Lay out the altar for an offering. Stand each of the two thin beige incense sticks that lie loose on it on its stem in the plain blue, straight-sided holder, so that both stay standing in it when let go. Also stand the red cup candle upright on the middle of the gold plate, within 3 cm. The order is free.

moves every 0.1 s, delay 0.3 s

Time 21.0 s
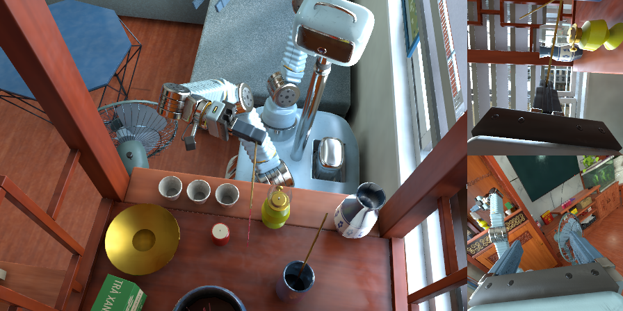C560 R476750543449507414419531550094e569744544 L518691369590497457511598515003e503748438

L502462474517500474500e519488484
L503464470518501475500e519488483
L502466468519502476500
L501468466520503477500
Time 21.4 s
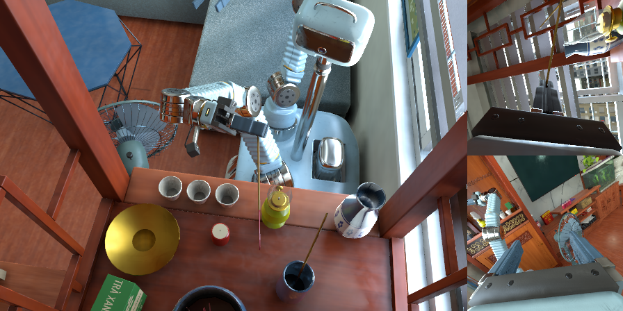C560 R476750543449507414419531550094e569744544 L518675363586474456543584534003e509743432

L500471464521504478500
L499475464520505479500
L498479468518506482500
L497483473515507484500
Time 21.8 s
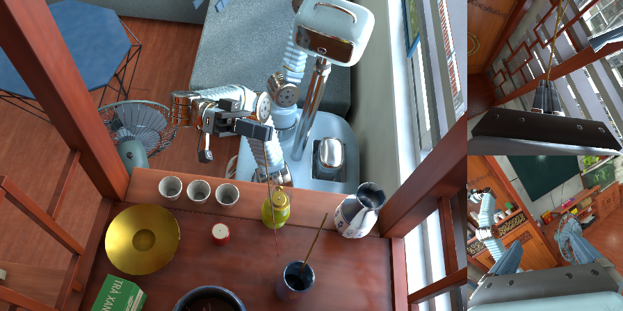C560 R476750543449507414419531550094e569744544 L518662352574461445566555551003e516739425

L497488480511506489500
L498493486508504492500
L499496493
hold
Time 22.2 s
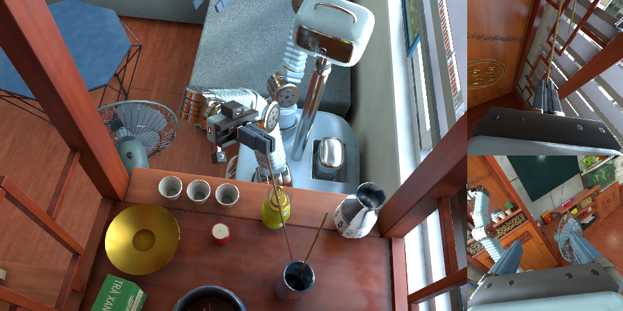C560 R476750543449507414419531550094e569744544 L517653340560460431580523556003e521736417

hold
hold
L502502496
L503506493
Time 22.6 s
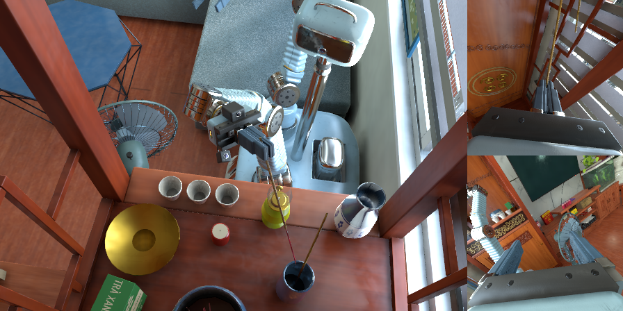C560 R476750543449507414419531550094e569744544 L517651337555461426583514554003e522735414

L505512489
L506516486501500500500
L509519480503500501500
L510520476506500502500
L511517472509500503500
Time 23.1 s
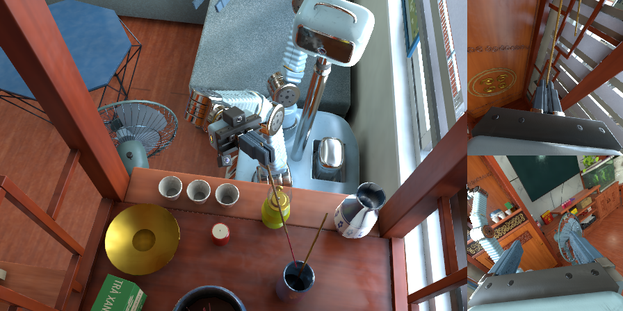C560 R476750543449507414419531550094e569744544 L517654335555461426583514554003e524735416

L512513470511500504500
L513510468513500505500
L514509468515500506500
L513511470515500506500
